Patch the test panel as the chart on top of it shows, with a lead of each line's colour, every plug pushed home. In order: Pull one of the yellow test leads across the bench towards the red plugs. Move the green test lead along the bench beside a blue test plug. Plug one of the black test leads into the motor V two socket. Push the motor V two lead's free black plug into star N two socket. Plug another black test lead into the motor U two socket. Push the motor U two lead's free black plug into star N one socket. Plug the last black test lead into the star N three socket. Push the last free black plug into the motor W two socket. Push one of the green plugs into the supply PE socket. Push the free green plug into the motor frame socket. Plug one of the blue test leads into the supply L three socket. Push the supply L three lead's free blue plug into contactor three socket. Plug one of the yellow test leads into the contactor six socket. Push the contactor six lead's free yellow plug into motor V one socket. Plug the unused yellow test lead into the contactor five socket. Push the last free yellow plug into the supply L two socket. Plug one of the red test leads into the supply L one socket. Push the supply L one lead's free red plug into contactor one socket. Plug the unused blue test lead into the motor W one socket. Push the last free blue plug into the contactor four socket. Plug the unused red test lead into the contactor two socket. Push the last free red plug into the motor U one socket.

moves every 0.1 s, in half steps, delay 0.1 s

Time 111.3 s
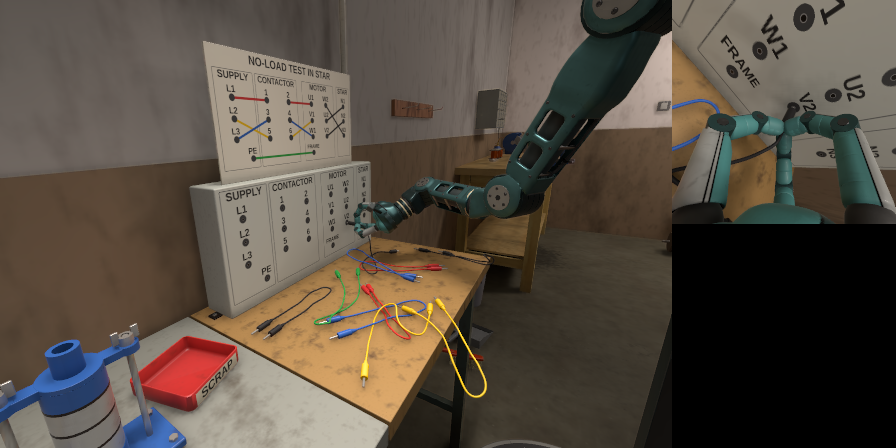C516 R515570489424534555537453580001t500491637i507504636m492504637e592535412

R480500513i496498501
R475500517t500500501
R473500519i497498501m500500501
R473502521
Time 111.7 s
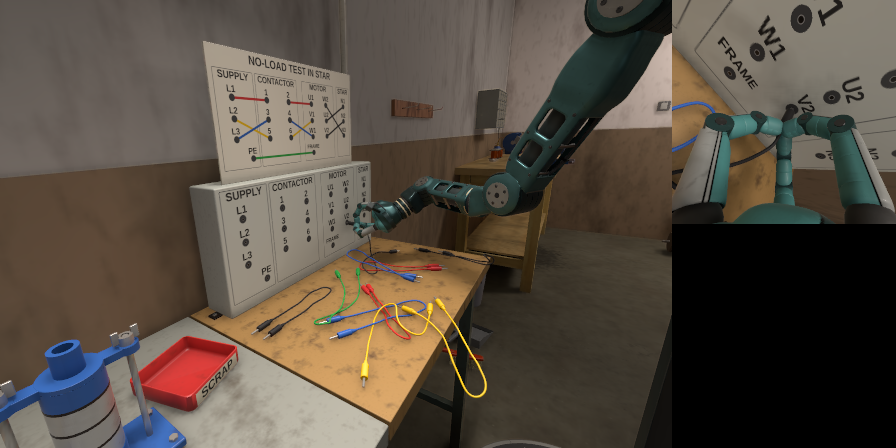C516 R514570489424534555537453580000t500490636i504502635m491505636e591534413

R473502522i497498502m500500501
Rt500500501
Rm500500501
R473504521t500503498i498499499m504497498
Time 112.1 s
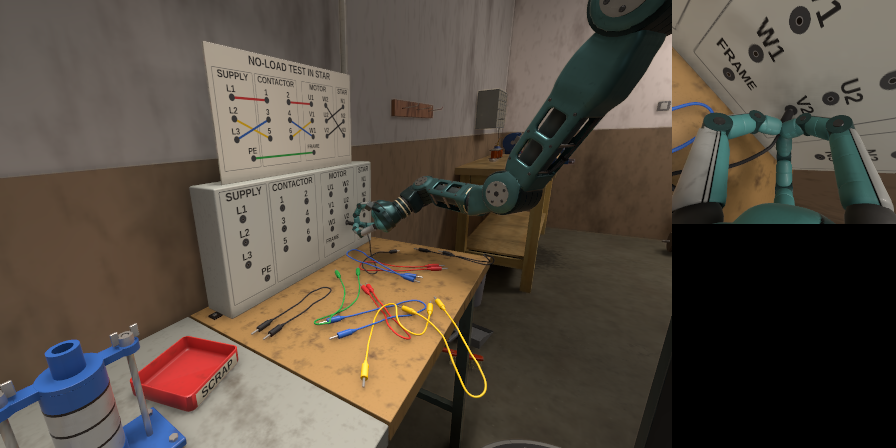C516 R514570490424534555536453580001t500488636i503502634m490506636e591534414

hold
R473504521
R471504522
R468504524
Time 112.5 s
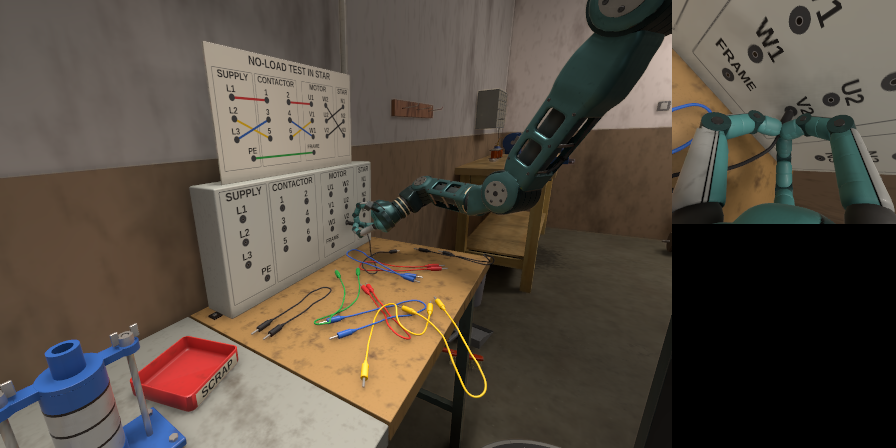C516 R513570490424535555536453581001t500488634i503502632m490506634e591534414

R468504524
R466504526
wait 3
R466504526
R464504527
R462504529
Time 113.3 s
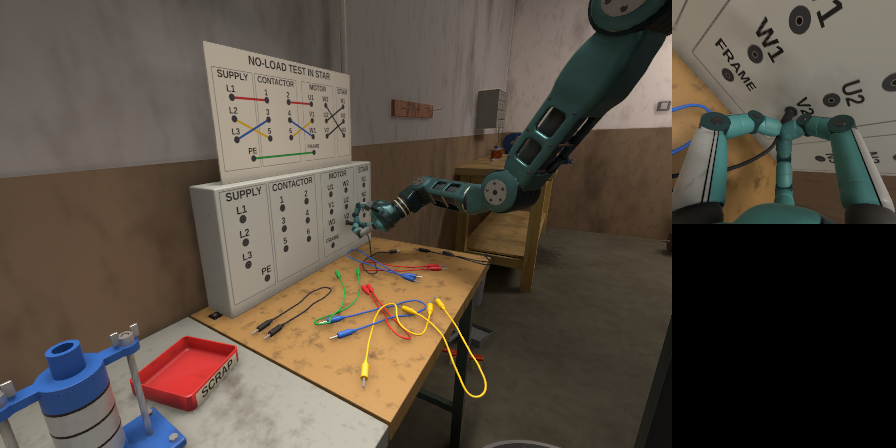C516 R513570490424535555536453581002t500488634i503502632m490506633e590533415

hold
hold
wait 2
R462502529
R459502531
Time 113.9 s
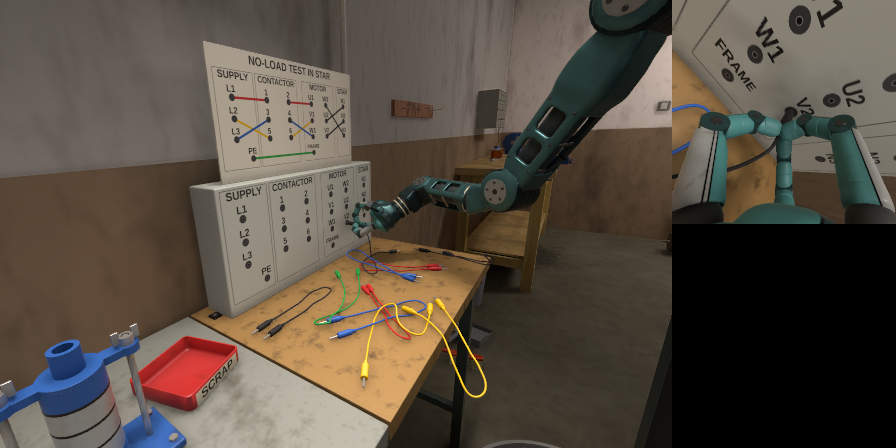C516 R513570490424535554536453581002t500488633i503502631m490506633e590533415

hold
hold
R489512509498500498500
hold
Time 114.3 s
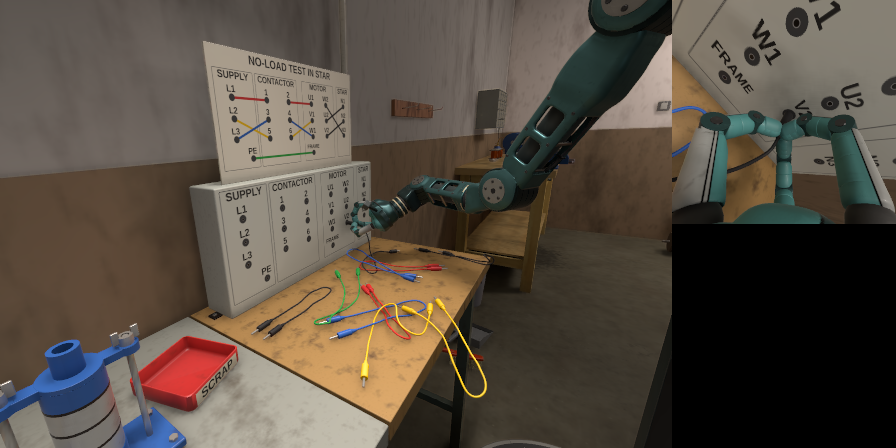C516 R512570491424535555536453581001t500488633i504502631m490506632e589533416

hold
R484510510500500500500
hold
R487512508
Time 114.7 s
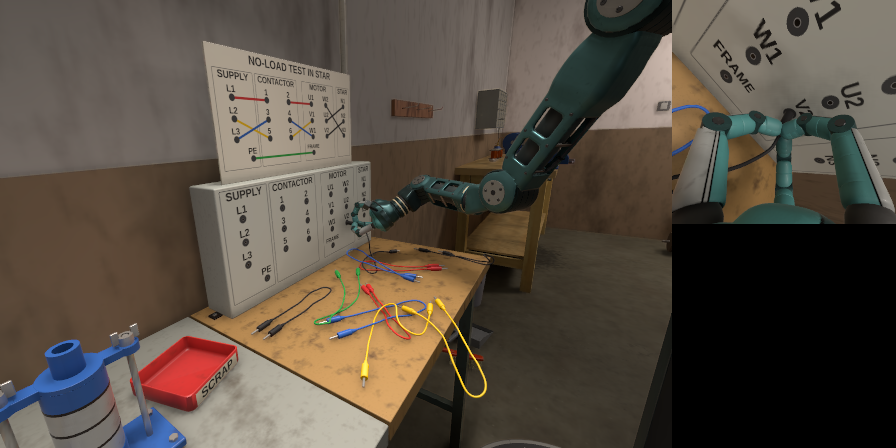C516 R512570490424535554536453581001t500489634i504502633m491505634e590533415

R493516505500502500500
R500518502t500502500i498499501m503498500
R502518500500502500500t500498501i503502502m499501501
R502516498t500493501i510506502m494504501
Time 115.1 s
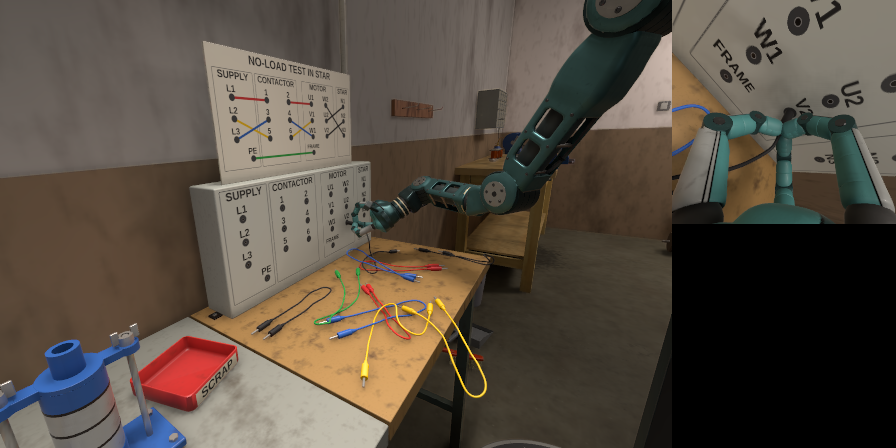C516 R513570490424534555537453580001t500489635i505503634m491505635e591534413

R502512498t500491501i512507502m491505501
R502506498t500493501i512507503
R505502497i510506503
R509496493i508505503m498501501
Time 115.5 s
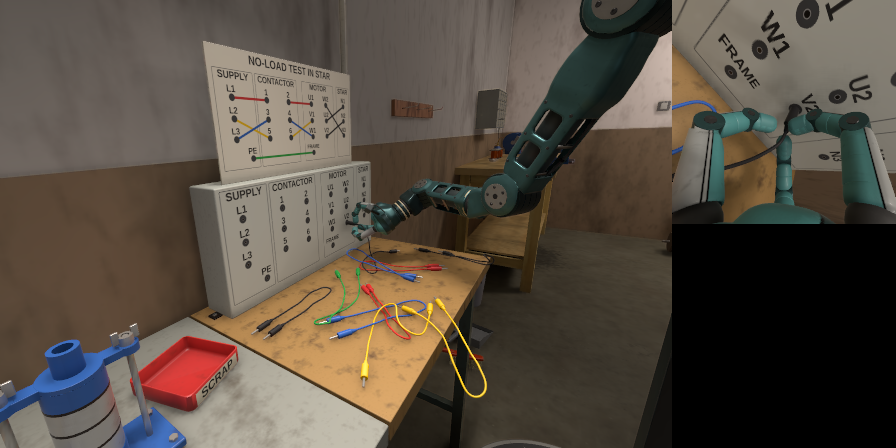C516 R514572490424534555537453580021t500481636i515509635m483510636e592535412

R516488488i503502502
R523478483497500495500i499499500
R527466479490500486500
R531460478485500478500i497499499
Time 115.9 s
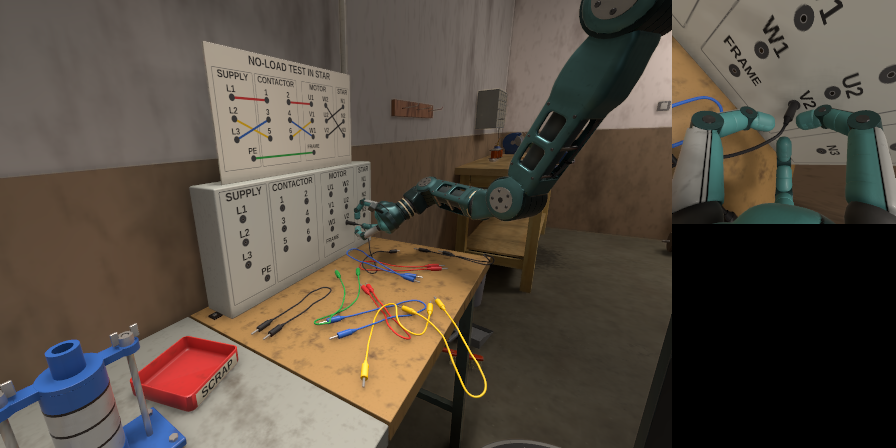C516 R517570487424535555537453581026t500480637i520512637m482510637e594537410

R534460476481500475500
R534460476481500473500
R533460478481500473500
R527466481483500477500
